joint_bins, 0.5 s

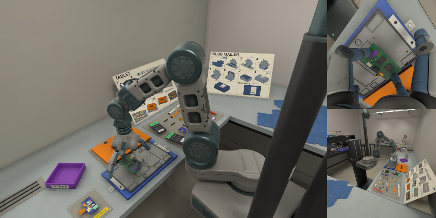R joints -44 10 4 129 0 47 25, 419 274 875, 0 0 -100, 99 15 0, 78, tips 0 -48 157, 103 0 153, 0 49 157, -103 0 153. Torso joints 538. Base. Camera -138 514 1473, 68 -52 -52, -63 -78 -4

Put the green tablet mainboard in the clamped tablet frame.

112 122 142 119 128 123 149 99 128 128 128 128 128 128 128 128 128 128 128 128 128 128 128 128
